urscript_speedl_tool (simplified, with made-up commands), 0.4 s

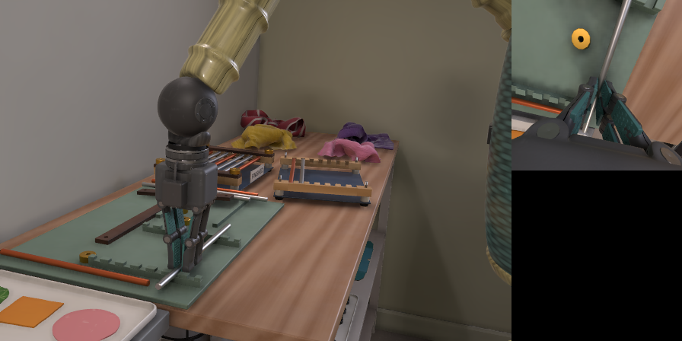R -94 328 745, 0 100 0, 95 0 -32, 10. Base. Camera 366, 1 24 97, 100 -5 0

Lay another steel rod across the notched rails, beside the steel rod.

speedl(in_tool([0.008, 0.002, -0.075, 0.00, 0.00, 0.00]), a=5)
rq_move(255)
set_base([0.000, 0.000, 0.000])
